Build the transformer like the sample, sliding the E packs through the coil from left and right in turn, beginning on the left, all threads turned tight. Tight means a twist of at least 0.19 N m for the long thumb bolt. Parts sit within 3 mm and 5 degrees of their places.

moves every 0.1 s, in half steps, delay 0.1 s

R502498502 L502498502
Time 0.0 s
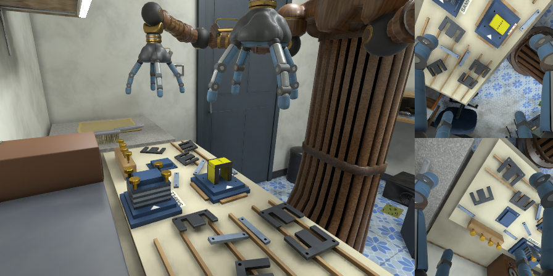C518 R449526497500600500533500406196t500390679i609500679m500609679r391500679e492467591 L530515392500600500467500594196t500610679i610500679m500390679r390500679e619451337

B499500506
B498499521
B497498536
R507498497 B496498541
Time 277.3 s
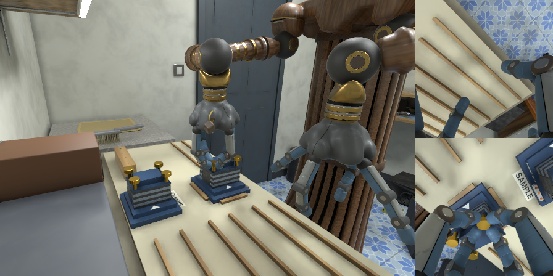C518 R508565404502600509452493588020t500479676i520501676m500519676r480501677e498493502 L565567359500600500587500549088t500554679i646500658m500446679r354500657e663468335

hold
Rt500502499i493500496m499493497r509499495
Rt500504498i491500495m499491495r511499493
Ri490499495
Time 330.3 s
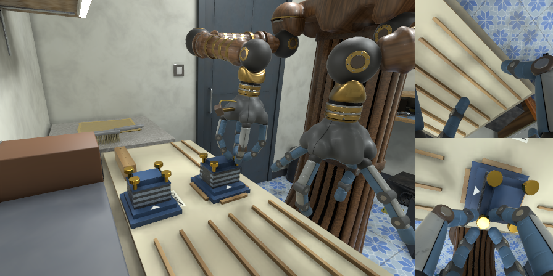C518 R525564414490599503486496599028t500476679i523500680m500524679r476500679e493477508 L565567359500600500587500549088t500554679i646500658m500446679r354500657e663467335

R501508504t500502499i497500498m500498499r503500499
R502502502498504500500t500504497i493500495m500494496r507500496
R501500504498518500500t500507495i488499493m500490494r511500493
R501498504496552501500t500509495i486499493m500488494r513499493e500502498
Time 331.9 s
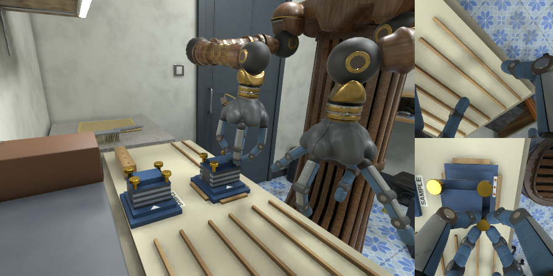C518 R525564414491600503591510459020t500480678i519500677m499519677r480500678e493487508 L565567359500600500587500549088t500554679i646500658m500446679r354500657e663468335

R499496504491592502500e502514498
R499496504491594504500
R501496504491594504500
R501498504491592502500e505520497
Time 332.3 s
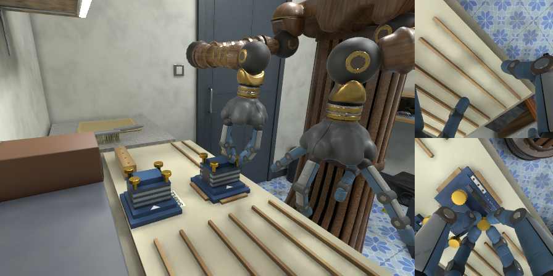C518 R525564414491600503541506409020t500480678i519501677m499519677r480500678e494491509 L565567359500600500587500549088t500554679i646500658m500446679r354500657e663468335

R499496504491592502500
R501496504491594504500e505518497
R501498504491594504500
R501496504491592504500i489498495r514497492e507524495
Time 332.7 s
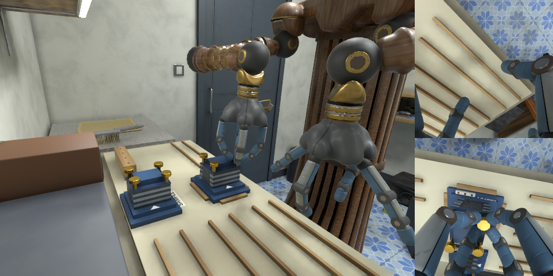C518 R525564413491600503471500404020t500481677i519501677m500520677r480500678e494496509 L565567359500600500587500549088t500554679i646500658m500446679r354500657e663468335

R501496504491592502500e507522495
R501498504491592502500
R501498504491594504500e507522495
R501498504491596504500
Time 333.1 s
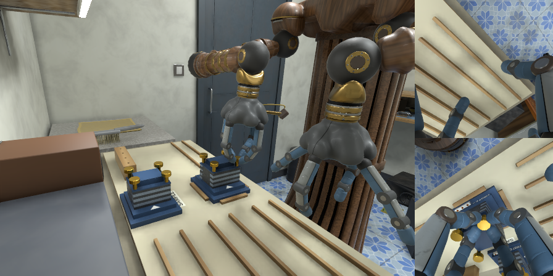C518 R525564414491600502411493455020t500480677i520500678m500520677r480500678e495501510 L565567359500600500587500549088t500554679i646500658m500446679r354500657e663468335

R501498504491598504500
R501498504491598502500e511528496
R501498504491596504500
R501498504491596504500e511528494
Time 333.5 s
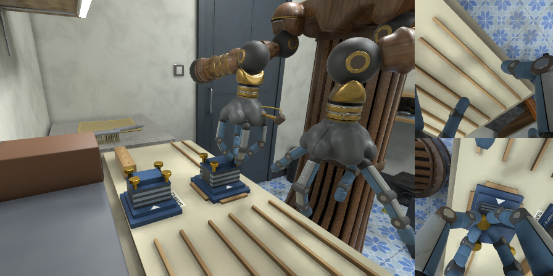C518 R525564414491600502402491518020t500480677i520500678m501520677r481500677e497508510 L565567359500600500587500549088t500554679i646500658m500446679r354500657e663468335

R501498504491598504500
R501498504491598504500e516532493
R502498502493578503500i487500493m498490495r512498493
R502498502496540501500
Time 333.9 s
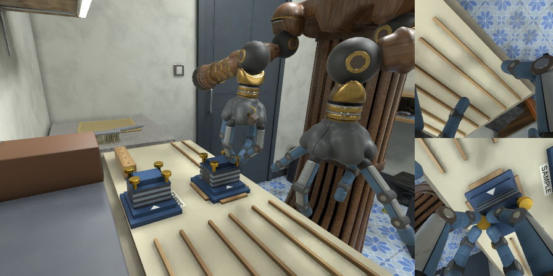C518 R525564414491600503437492577020t500480677i520500678m501519677r481500677e500515509 L565567359500600500587500549088t500554679i646500658m500446679r354500657e663468335

hold
Rt500506497i489500494m499493496r510498495
Rt500505498i492500496m499495498r508498497
R501496504500498502500t500503499i495500498m499497499r504499498
R501496504500494502500t500501500i499500500m500499500r501500500
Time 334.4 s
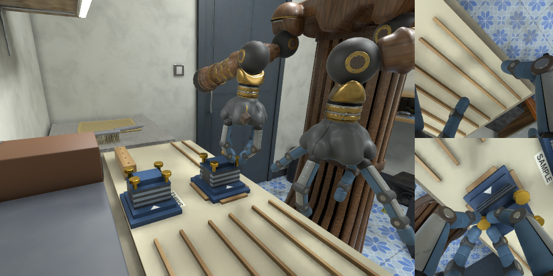C518 R525564414491600502440493580021t500480678i520500678m500520678r480500678e500515510 L565567359500600500587500549088t500554679i646500658m500446679r354500657e663468335

R502496502502492500500t500499500i501500500m500500499r500500499
R502494502502492500500t500499499i501500499m500501499r499500499
R501494504502476500500t500498499i502500499m500502499r498500499
R501494504504440499500e490474498
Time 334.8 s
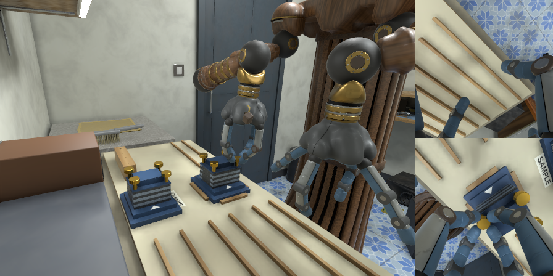C518 R525564414490599503435492575024t500478678i522500678m500521677r479499677e500514509 L565567359500600500587500549088t500554679i646500658m500446679r354500657e663468335

R502496502509412498500i501500500r499500500
R500498502509404496500t500501500e488464498
R502498502509404496500t500499501i502500500m500502501r499500501
R500498502509404498500r498500501e490466498
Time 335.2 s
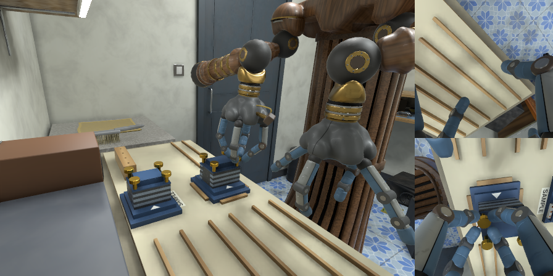C518 R525563414490600503403490520026t500477677i523500678m500522677r478500677e497507510 L565567359500600500587500549088t500554679i646500658m500446679r354500657e663468335

R502498502509404498500t500498501m500502501r497500501
R502496502509404496500i501500501m500502501e493470497
R502498502509404496500i501500501
R499498504509404498500t500499501r499500501e495470495
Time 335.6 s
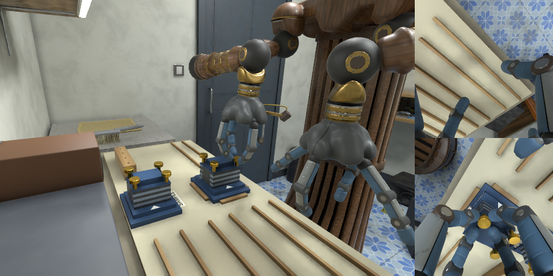C518 R525563414491600503415494448030t500475678i525500679m500525678r475500678e495500509 L565567359500600500587500549088t500554679i646500658m500446679r354500657e663468335

R500498502509404498500
R502498502511404498500t500499500
R502498502511404498500e500478492
R502498502509404496500
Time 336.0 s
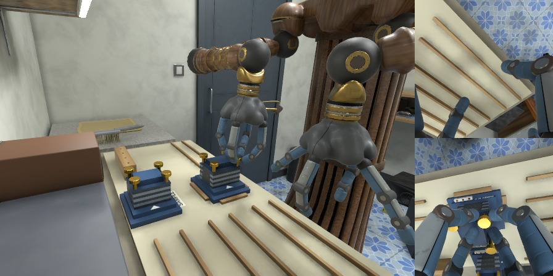C518 R525563414490599503481501402031t500474679i526500679m500525678r474500679e494494509 L565567359500600500587500549088t500554679i646500658m500446679r354500657e663468335

R502498502509406496500e499480494
R501498504509406498500
R501498504509408498500e499478496
R500498502509408498500
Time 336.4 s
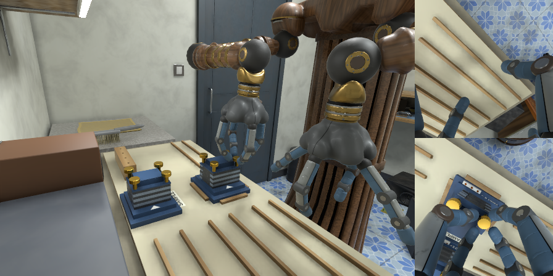C518 R525563414491600503543507410031t500474679i526500679m500525678r474500679e494489509 L565567359500600500587500549088t500554679i646500658m500446679r354500657e663468335

R500498502509408498500
R502498502509408498500e498480498
R502496502509408498500
R501496504509408498500
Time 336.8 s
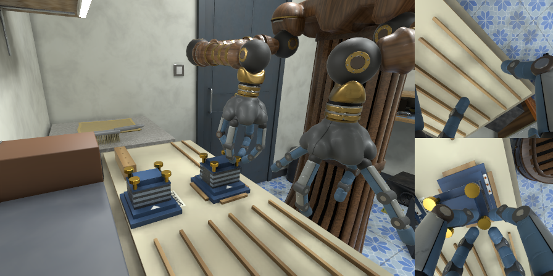C518 R525563413490599503591510460031t500474679i526500679m500525678r474500679e493485508 L565567359500600500587500549088t500554679i646500658m500446679r354500657e663468335

R501498504509408498500e501486496
R501498504509408498500
R502498502509408498500
R502500502509408498500e501486496
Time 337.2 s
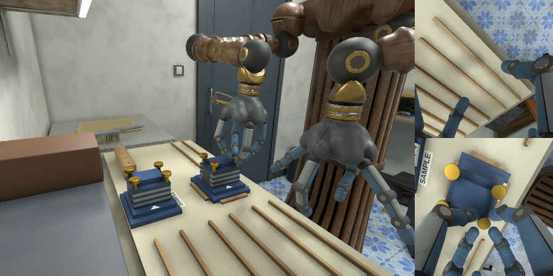C518 R525563414490599503595509530032t500474679i526500679m500525678r474500679e493483508 L565567359500600500587500549088t500554679i646500658m500446679r354500657e663468335

R502498502509408498500
R500498502509408498500
R501498504509408496500e500494500
R501498504509408496500
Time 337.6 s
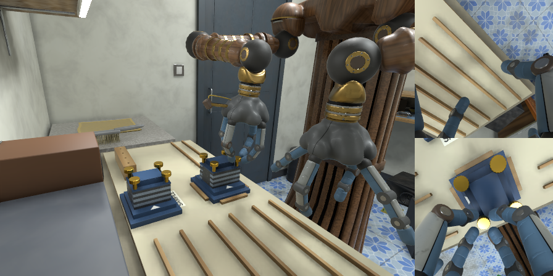C518 R525563414490599503553503585032t500474679i526500679m500525678r474500679e493480508 L565567359500600500587500549088t500554679i646500658m500446679r354500657e663468335

R502498502507408497500e500486498
R502500502507410497500t500501500i498500500m500499500r502500500
R500500502506440499500t500507500i492500500m500494500r508500500
R499504504502478500500t500512500i488500500m500489500r512500500
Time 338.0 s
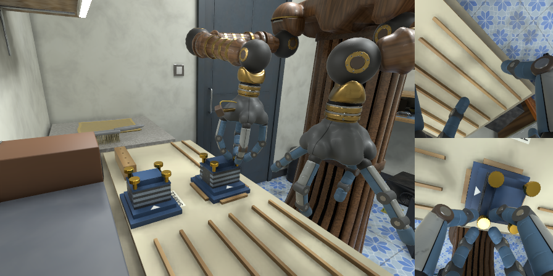C518 R525564414490599503486496599028t500476679i524500679m500524679r476500679e493477507 L565567359500600500587500549088t500554679i646500658m500446679r354500657e663468335

R501504504500500500500t500501499i497500498m500498499r503500498
R501502504498508500500t500504497i492500495m500493496r508500495
R499502504496538501500t500509493i485500490m499487491r515500490
R502498502493572503500t500508496i486500493m499489494r513500493e503510494
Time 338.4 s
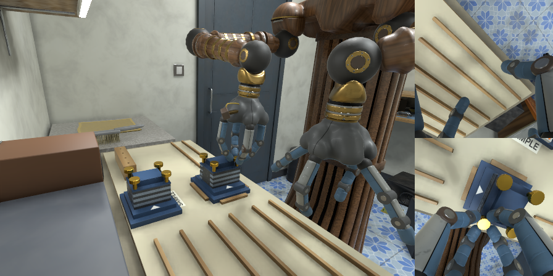C518 R525564414490599502490497599021t500479678i520500679m501520678r480500679e493479508 L565567359500600500587500549088t500554679i646500658m500446679r354500657e663468335

R502498502491590502500e503506493
R502498502491594502500t500508495i486501492m499488494r514500492
R502496502491594502500t500510495i484501491m499486493r516500491
R502498502491592504500e503514496
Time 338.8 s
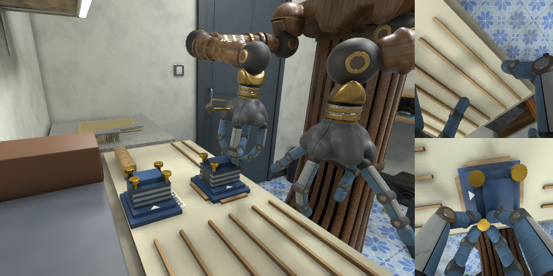C518 R525564414490599503555503584020t500480678i520500678m500519677r480500678e493481508 L565567359500600500587500549088t500554679i646500658m500446679r354500657e663468335

R500498502489592504500
R500496502489594504500e503514496
R500496502491594502500
R500498502491592502500e503514496
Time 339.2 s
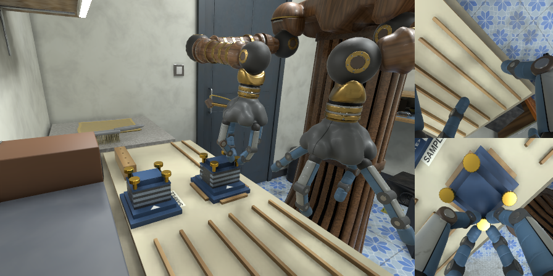C518 R525564414491600503598509518020t500480678i519500678m500519677r480500678e493485508 L565567359500600500587500549088t500554679i646500658m500446679r354500657e663468335

R500498502491592504500
R500496502491594504500e503512496
R499496504491594504500
R499498504491592504500
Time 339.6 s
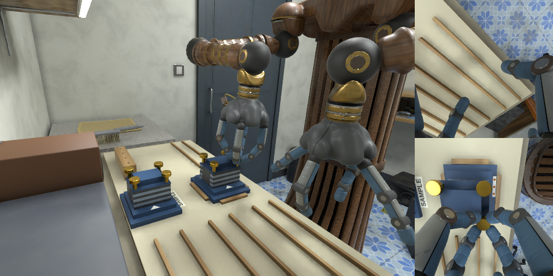C518 R525564414491600504590510457020t500480678i519500678m500519677r480500678e494488508 L565567359500600500587500549088t500554679i646500658m500446679r354500657e663468335

R499498504491592504500t500511494i485500492m500487493r517499491e502514500
R499496504491594504500
R499498504491594504500
R499498504491592504500e505520497
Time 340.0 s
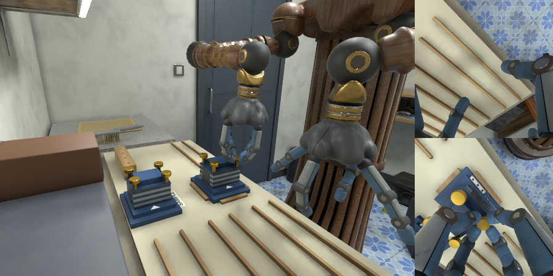C518 R525564413491600503539507408020t500480678i519500678m499519677r480499679e494492509 L565567359500600500587500549088t500554679i646500658m500446679r354500657e663468335

R499498504491592504500
R499498504491594504500e504520499
R499498504491594504500
R499498504491592504500e507524497
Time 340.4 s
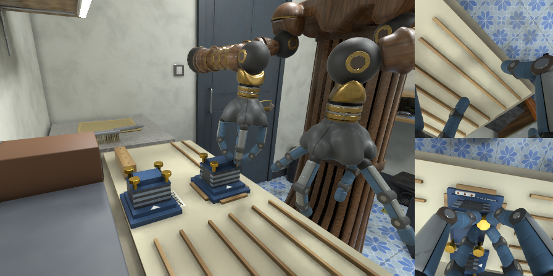C518 R525564413491600503469500405020t500480678i519500678m500519678r480499679e495497509 L565567359500600500587500549088t500554679i646500658m500446679r354500657e663468335

R499498504491592504500i486498493r518499490
R499498504491594504500e507522497
R501498504491596504500
R501498504491598504500e509526498
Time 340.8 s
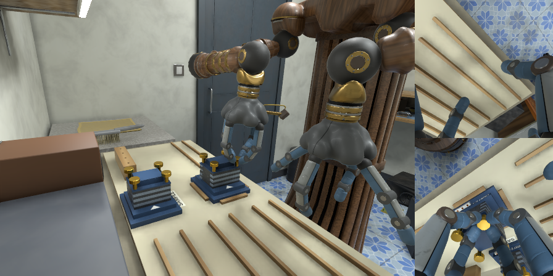C518 R525564413491600503414494449020t500480678i519500678m500519678r480500679e496502509 L565567359500600500587500549088t500554679i646500658m500446679r354500657e663468335

R501498504491598502500
R501498504491596504500e511528496
R501498504491596504500
R501498504491598504500e513530494
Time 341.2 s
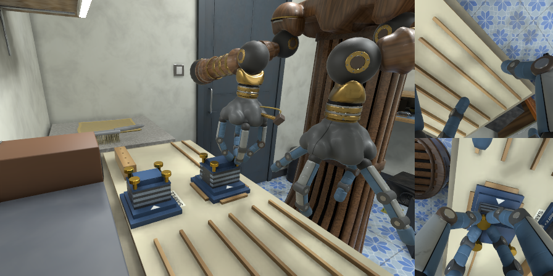C518 R525564413491600503403491521020t500481678i519500678m501520678r481500678e498509510 L565567359500600500587500549088t500554679i646500658m500446679r354500657e663468335

R501498504491598504500
R502498502491590504500i484501491m498485492r516497490e516532493
R502498502495556503500
Rt500508496i486503493m496488494r513495493
